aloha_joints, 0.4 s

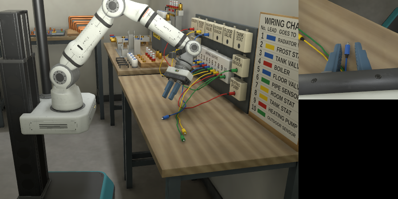R joints 11 33 91 -32 83 137, 525 -210 96, -46 -44 -77, -70 72 0, 23. Torso joints 333. Base. Camera 417 -1463 526, 2 94 -33, 100 -2 0
[0.193, 0.584, 1.587, -0.558, 1.442, 2.387, 0.21, 0.333, 0.000, 0.000, 0.000]

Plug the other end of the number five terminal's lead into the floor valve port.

[0.222, 0.687, 1.506, -0.493, 1.481, 2.503, 0.21, 0.333, 0.000, 0.000, 0.000]
